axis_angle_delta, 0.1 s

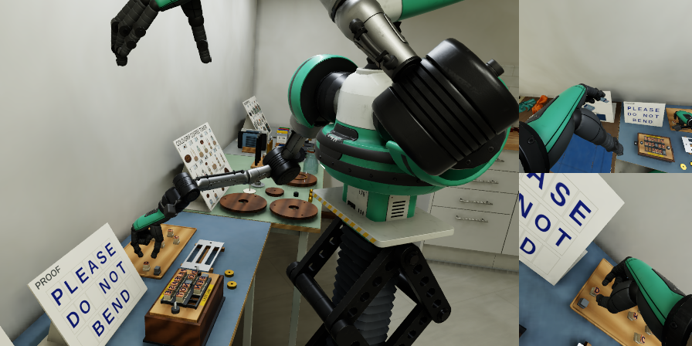R 464 -304 57, 0 1 -100, 93 -37 0, 10, tips 15 29 125, 15 65 126, 6 43 74, -10 40 66, -21 39 60. L 454 83 596, 0 -35 -94, -100 0 0, 96, tips 15 12 123, 21 -106 124, 4 -106 125, -13 -107 122, -28 -104 102. Base. Camera 524 677 611, -34 -89 -31, -94 34 6

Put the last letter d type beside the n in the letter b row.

right position: 0.1 -0.3 -0.3; gripper: 1.0; thumb: 0.0 0.0 0.0; index: 0.0 0.0 0.0; middle: 0.0 0.0 0.0; ring: 0.0 0.0 0.0; little: 0.0 0.0 0.0
left position: 0.0 0.0 0.0
base: 0.0 0.0 0.0
